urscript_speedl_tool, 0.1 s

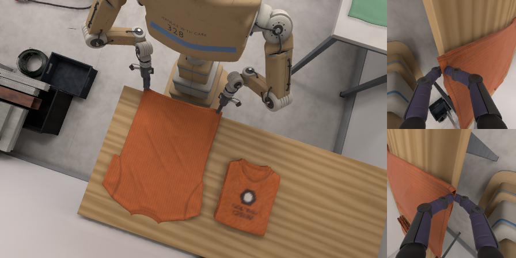R -257 1196 354, -8 79 -61, 11 61 78, 0, tips 0 -2 144, 0 8 148. L 138 1194 209, -29 79 -54, -37 -61 -70, 0, tips 0 -7 140, 0 -15 151. Base. Camera 1216, 0 99 10, 100 0 0

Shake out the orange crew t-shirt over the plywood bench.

speedl(in_tool([-0.004, 0.031, -0.014, 0.00, 0.00, 0.00]), a=5) # right
rq_move(255) # right
set_thumb([0.000, 0.000, 0.000]) # right
set_index([0.000, 0.000, 0.000]) # right
speedl(in_tool([-0.001, -0.017, -0.004, 0.00, 0.00, 0.00]), a=5) # left
rq_move(255) # left
set_thumb([0.000, 0.000, 0.000]) # left
set_index([0.000, 0.000, 0.000]) # left
set_base([0.000, 0.000, 0.00])
